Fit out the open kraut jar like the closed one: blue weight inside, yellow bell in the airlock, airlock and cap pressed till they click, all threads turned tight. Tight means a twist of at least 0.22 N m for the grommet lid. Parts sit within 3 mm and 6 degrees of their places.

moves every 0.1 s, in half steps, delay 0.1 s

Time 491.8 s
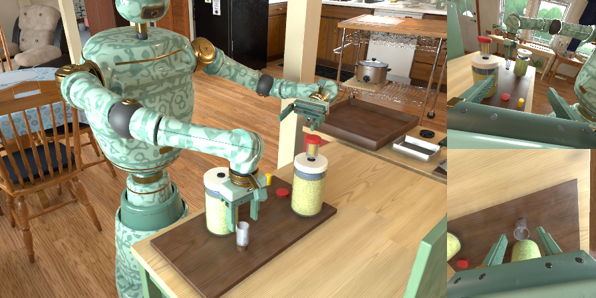C528 R510650430500600500420501441062e441587451 L556624521439521424422500563110e539622614

R497532506
R499538504
R499534501
R500524500 L499498501
R500510500
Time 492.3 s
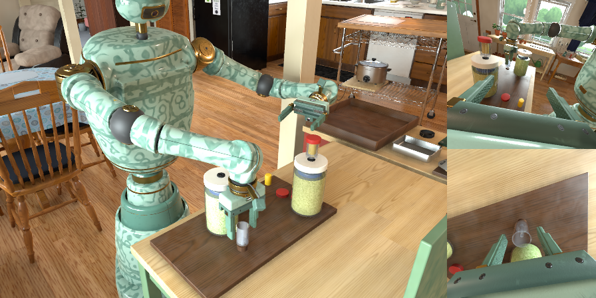C528 R509658431500600500420500441062e441592452 L556624521439521424422500563110e539622614

R499504501
hold
R499500501500500500460
R500498500500500500460
R500498500500500500460
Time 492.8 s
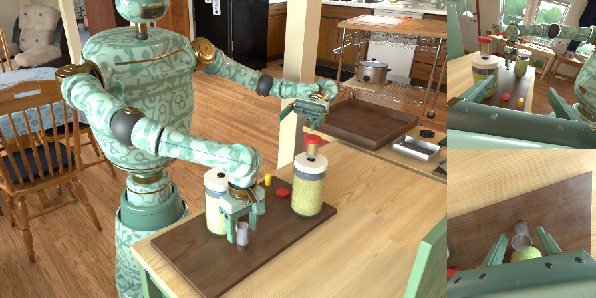C528 R509660431500600500420500441060e441593452 L556624521439521424422500563110e539622614

R500498500500500500467
hold
hold
R499492501
R499480501
